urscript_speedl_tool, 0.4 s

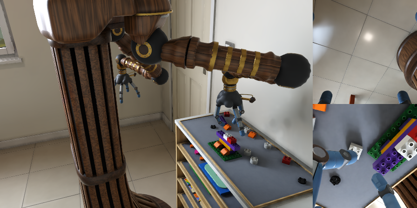R 343 648 1144, 4 100 0, -97 4 -22, 41, tips 0 -31 178, 137 0 165, 0 30 178, -136 0 166. L -276 753 1807, 0 100 -1, 99 0 -11, 195, tips 0 110 179, 110 0 179, 0 -110 179, -110 0 179. Base. Camera 767, -2 42 91, 100 4 0

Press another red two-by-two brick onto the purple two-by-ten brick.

speedl(in_tool([-0.185, -0.088, 0.043, 0.01, 0.01, 0.28]), a=5) # right
rq_move(198) # right
set_thumb([0.000, 0.000, 0.000]) # right
set_index([0.011, 0.000, -0.009]) # right
set_middle([-0.001, 0.002, 0.002]) # right
set_ring([-0.009, 0.000, -0.007]) # right
speedl(in_tool([0.000, -0.001, 0.000, 0.00, 0.00, 0.00]), a=5) # left
rq_move(0) # left
set_thumb([0.000, 0.000, 0.000]) # left
set_index([0.000, 0.000, 0.000]) # left
set_middle([0.000, 0.000, 0.000]) # left
set_ring([0.000, 0.000, 0.000]) # left
set_base([0.000, 0.000, 0.000])
